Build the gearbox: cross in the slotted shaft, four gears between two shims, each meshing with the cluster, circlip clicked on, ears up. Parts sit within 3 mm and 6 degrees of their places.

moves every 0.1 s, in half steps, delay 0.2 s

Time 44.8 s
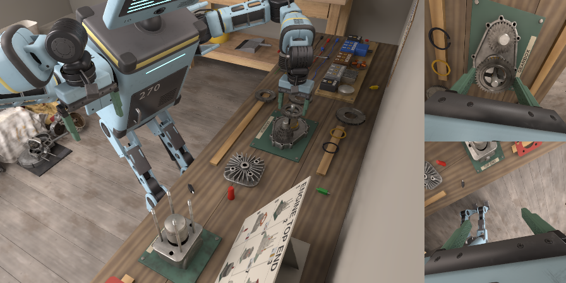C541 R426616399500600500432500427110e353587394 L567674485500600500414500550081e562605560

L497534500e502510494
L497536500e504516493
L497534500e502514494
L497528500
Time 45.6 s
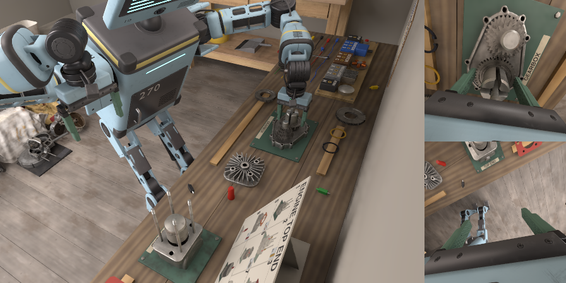C541 R426616399500600500432500427110e353587394 L568687485501600500414501550081e563609558

hold
hold
hold
hold
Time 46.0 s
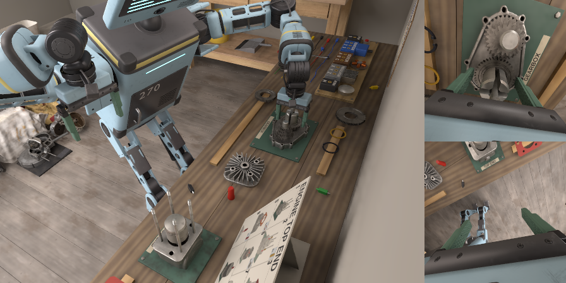C541 R426616399500600500432500427110e353587394 L567687485501600500414501550093e563609558

hold
L500482500
L500458500
L500430500
L499414504
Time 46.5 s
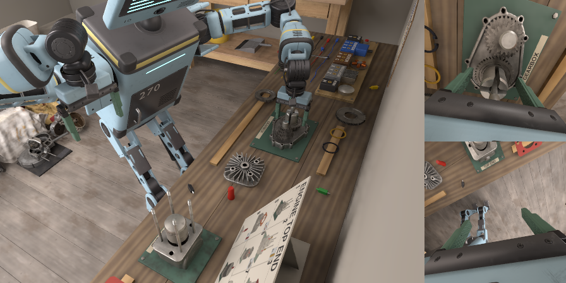C541 R426616399500600500432500427110e353587394 L567684485500600500414500550093e563608558

L492414529e488466537
L485430560
L478462583
L474494598502500501517
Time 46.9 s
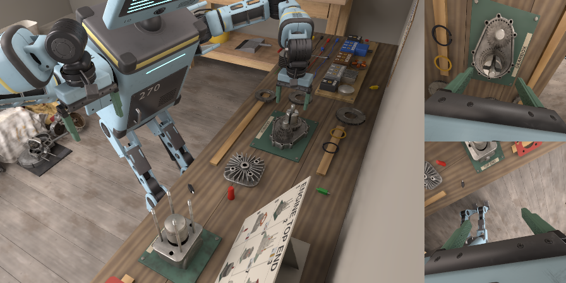C541 R426616399500600500432500427110e353587394 L566667489501600500414501550093e562602563

L473516602
L472526601
L471534598
L473540597
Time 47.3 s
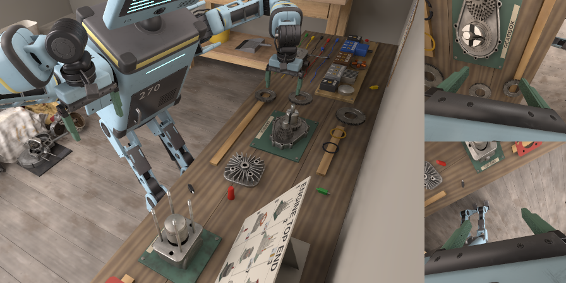C541 R426616399500600500432500427110e353587394 L560666510500600500414500550110e556606584

L474542595
L474544595
L476550586e421560575
L480554572
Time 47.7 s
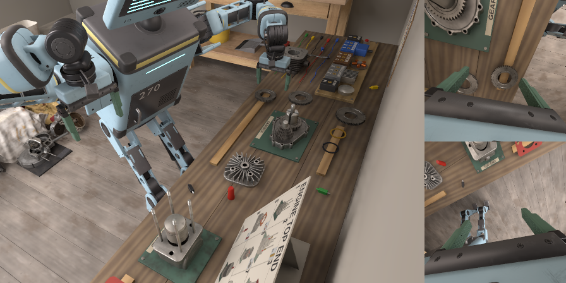C541 R426616399500600500432500427110e353587394 L554675531500600500414500551110e544619605

L489550542
L496542517
L499526504
hold
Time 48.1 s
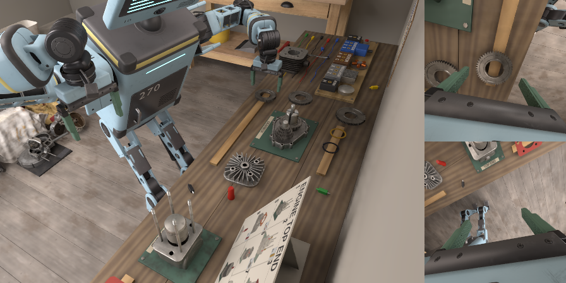C541 R426616399500600500432500427110e353587394 L551686544500600500414500550110e529629618

hold
hold
hold
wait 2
L503514497
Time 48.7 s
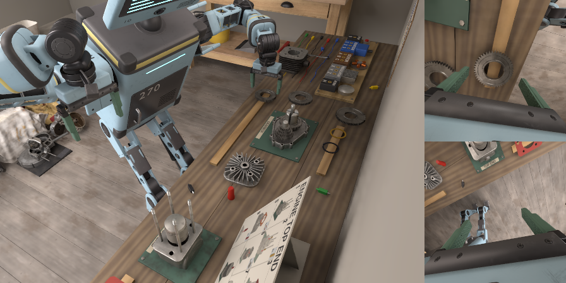C541 R426616399500600500432500427110e353587394 L551688544500600500414500550110e529629618

L505528494
L504534495
L501530498e508488496
L500518500e505490497
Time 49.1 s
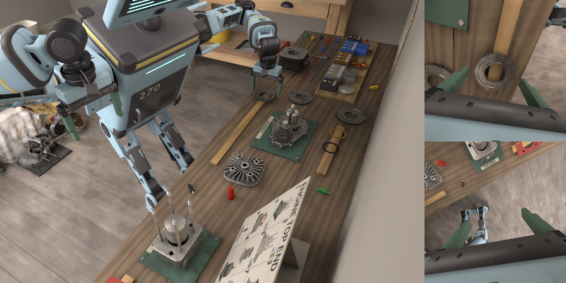C541 R426616399500600500432500427110e353587394 L551692544500600500414500550110e530628617

Le502494501
hold
L500500500500500500467
hold
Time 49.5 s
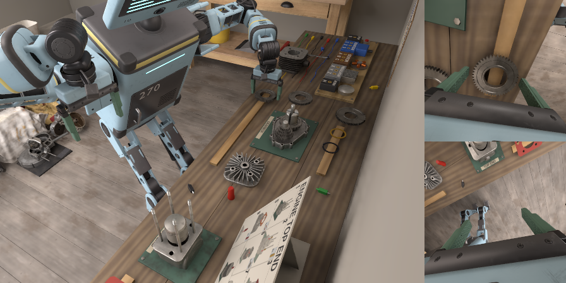C541 R426616399500600500432500427110e353587394 L551695544500600500414500550110e531626616

hold
hold
hold
hold
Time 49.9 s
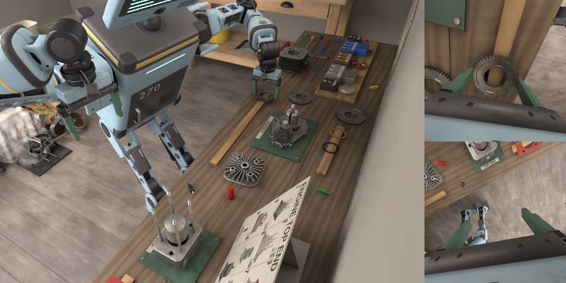C541 R426616399500600500432500427110e353587394 L551695544500600500414500550091e531626616

L501482498500500500490
L502464494500500500490
L506446474500500500490
L512432453
L519434433
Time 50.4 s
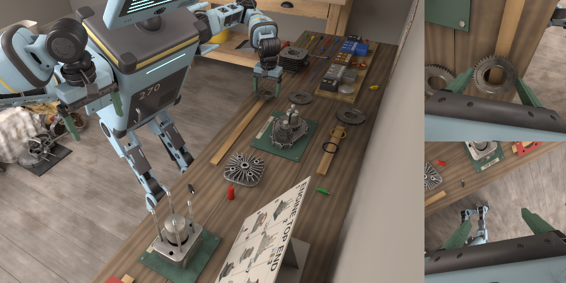C541 R426616399500600500432500427110e353587394 L552690543500600500413500550091e531626617

L522446420
L521450414
L523450412
L523450412e549450418
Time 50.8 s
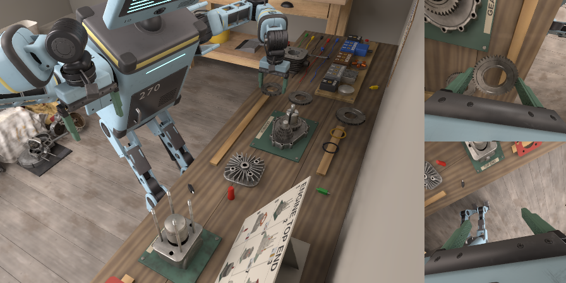C541 R426616399500600500432500427110e353587394 L556677527500600501414500550091e544619605

L524454414
L525458412
L523466408
L523476408
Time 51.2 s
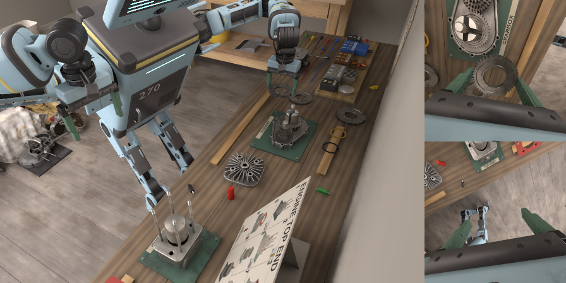C541 R426616399500600500432500427110e353587394 L561667508500600501414500550091e555609587

L524486414
L519492433e510482434
L513494456e504484457
L505496478
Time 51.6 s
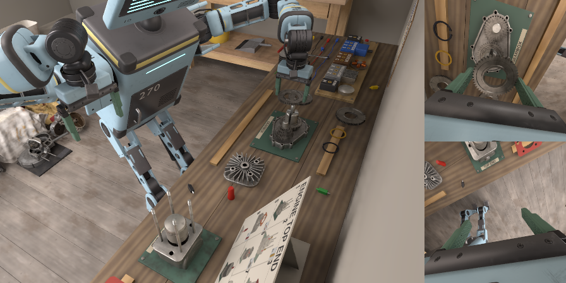C541 R426616399500600500432500427110e353587394 L566662489500600501414499550091e561604567

hold
hold
hold
hold
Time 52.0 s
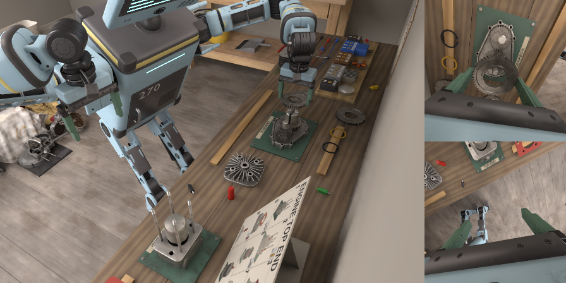C541 R426616399500600500432500427110e353587394 L567662485500600500414500550091e562602561

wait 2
L500516500
L500534500
L499544502
L500542500
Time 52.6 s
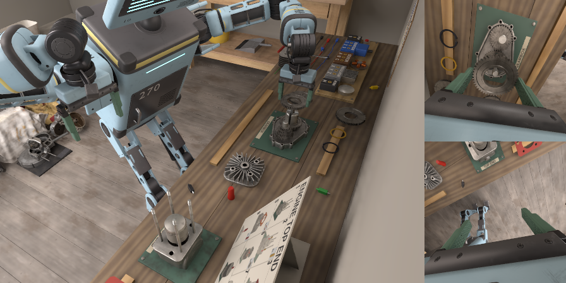C541 R426616399500600500432500427110e353587394 L567665485500600500414500550091e562602561

L499534502
L500522500
L500520500
L500522500
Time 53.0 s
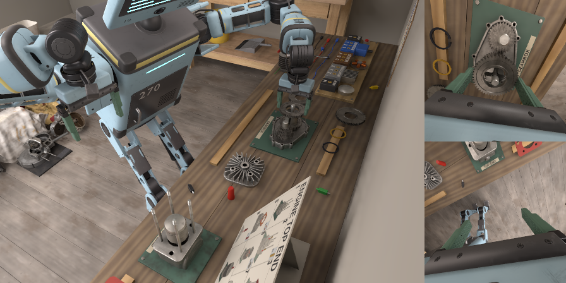C541 R426616399500600500432500427110e353587394 L567673485500600500414500550091e563606560

L499528502
L497534500
L497536500
L497530500e502506491
